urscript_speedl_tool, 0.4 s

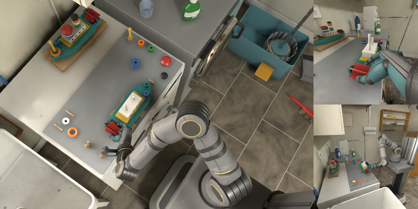R -104 1203 292, -58 70 41, 58 0 81, 22, tips 12 15 104, 12 63 105, 6 37 61. Base. Camera 1264, 4 95 31, 100 -5 0

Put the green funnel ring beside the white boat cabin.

speedl(in_tool([0.044, 0.001, -0.042, 0.00, 0.00, 0.00]), a=5)
rq_move(172)
set_thumb([-0.001, -0.009, 0.000])
set_index([0.001, 0.007, 0.000])
set_middle([0.000, 0.000, 0.000])
set_base([0.000, 0.000, 0.000])
